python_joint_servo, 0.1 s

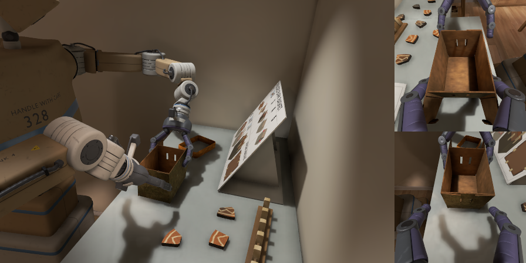R joints 78 48 -70 114 -58 5 166, 406 -106 75, 14 70 -70, 98 -19 0, 117, tips 0 -67 146, 0 66 147. L joints 92 23 -87 79 -56 27 146, 445 19 76, -11 -70 -71, -99 16 0, 91, tips 0 55 146, 0 -52 146. Torso joints 390. Base. Camera 576 -675 495, -6 91 -41, 99 9 6
right.servo_j([1.363, 0.834, -1.217, 1.994, -1.017, 0.091, 2.900])
right.gripper.move(0.117)
right.move_thumb(0.000, -0.067, 0.146)
right.move_index(0.000, 0.066, 0.147)
left.servo_j([1.603, 0.401, -1.523, 1.382, -0.977, 0.476, 2.541])
left.gripper.move(0.091)
left.move_thumb(0.000, 0.055, 0.146)
left.move_index(0.000, -0.052, 0.146)
torso.move(0.390)
base.move(0.000, 0.000, 0.000)

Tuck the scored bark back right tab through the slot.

right.servo_j([1.376, 0.781, -1.223, 1.933, -1.026, 0.083, 2.890])
left.gripper.move(0.076)
left.move_thumb(0.000, 0.044, 0.146)
left.move_index(0.000, -0.036, 0.146)
